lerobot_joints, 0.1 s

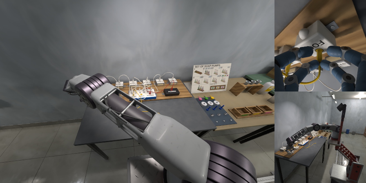R joints -49 78 43 140 -63 -164, 842 486 79, 45 -35 -82, 61 79 0, 22, tips 18 -19 131, 18 19 130, -18 7 144, -18 -10 144. Torso joints 517. Base. Head -6 45. Camera 231 182 692, 71 -7 -70, -10 -100 0
{"j1.pos": -48.5, "j2.pos": 78.3, "j3.pos": 42.8, "j4.pos": 140.0, "j5.pos": -62.9, "j6.pos": -163.6, "grip.pos": 18, "thumb_x.pos": 18.4, "thumb_y.pos": -19.2, "thumb_z.pos": 130.8, "index_x.pos": 18.4, "index_y.pos": 19.2, "index_z.pos": 130.4, "middle_x.pos": -18.4, "middle_y.pos": 6.9, "middle_z.pos": 144.1, "ring_x.pos": -18.4, "ring_y.pos": -10.3, "ring_z.pos": 144.3, "t1.pos": 517.2, "forward.pos": 0.0, "left.pos": 0.0, "turn_left.pos": 0.0, "pan.pos": -5.7, "tilt.pos": 44.7}

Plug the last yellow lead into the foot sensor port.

{"j1.pos": -48.5, "j2.pos": 78.2, "j3.pos": 42.8, "j4.pos": 139.9, "j5.pos": -62.9, "j6.pos": -163.6, "grip.pos": 18, "thumb_x.pos": 18.4, "thumb_y.pos": -19.3, "thumb_z.pos": 130.8, "index_x.pos": 18.4, "index_y.pos": 19.6, "index_z.pos": 130.5, "middle_x.pos": -18.4, "middle_y.pos": 20.9, "middle_z.pos": 146.1, "ring_x.pos": -18.4, "ring_y.pos": -18.9, "ring_z.pos": 143.8, "t1.pos": 517.3, "forward.pos": 0.0, "left.pos": 0.0, "turn_left.pos": 0.0, "pan.pos": -5.8, "tilt.pos": 44.7}
